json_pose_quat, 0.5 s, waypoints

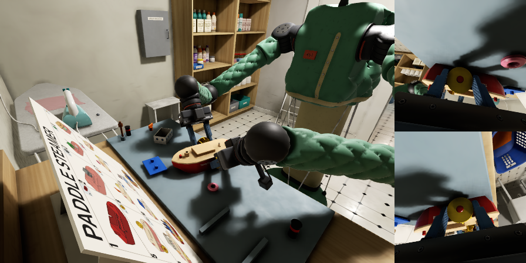R 873 -1 940, 11 62 -77, -98 18 0, 48. L 894 117 940, -12 -69 -72, 99 -17 0, 48. Camera 1235 442 1300, -53 -70 -48, -80 60 1
{"right": {"position": [0.873, -0.001, 0.940], "rotation": [0.258, -0.601, 0.725, 0.215], "gripper": 0.048}, "left": {"position": [0.894, 0.117, 0.940], "rotation": [0.242, 0.708, 0.597, -0.290], "gripper": 0.048}}

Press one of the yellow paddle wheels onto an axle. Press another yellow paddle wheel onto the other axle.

{"right": {"position": [0.875, 0.001, 0.940], "rotation": [0.267, -0.597, 0.722, 0.226], "gripper": 0.058}, "left": {"position": [0.895, 0.115, 0.940], "rotation": [0.247, 0.708, 0.590, -0.300], "gripper": 0.063}}
